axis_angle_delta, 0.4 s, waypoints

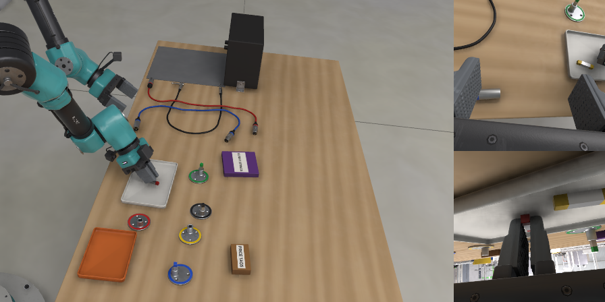R 668 -91 26, 53 -27 -80, 45 89 0, 7. L 604 141 135, 80 -32 -51, -34 -94 5, 94. Camera 636 -1131 949, 18 77 -62, 98 -16 9

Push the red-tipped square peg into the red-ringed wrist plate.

right position: 0.1 0.0 1.0; rotation: 0.03 0.73 -0.69 6.9; gripper: 0.0
